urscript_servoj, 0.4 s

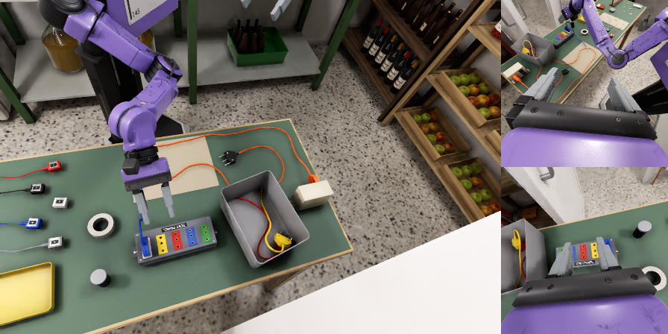R joints 53 -20 -125 106 -61 85 -45, 564 -547 155, 59 -49 -65, -69 -72 -8, 44. L joints 142 33 44 91 29 -72 109, 498 30 358, -12 -84 -54, -97 22 -14, 94. Torso joints 747. Camera 773 -722 792, -12 53 -84, 88 45 16
servoj([0.9227, -0.3464, -2.1860, 1.8574, -1.0657, 1.4826, -0.7927]) # right
rq_move(135) # right
servoj([2.4828, 0.5738, 0.7720, 1.5852, 0.5137, -1.2546, 1.9059]) # left
rq_move(0) # left
set_torso([0.747])

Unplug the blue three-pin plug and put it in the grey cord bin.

servoj([0.8146, -0.2760, -2.0980, 1.7867, -0.9059, 1.3117, -0.7876]) # right
servoj([2.4829, 0.5735, 0.7721, 1.5839, 0.5141, -1.2553, 1.9066]) # left
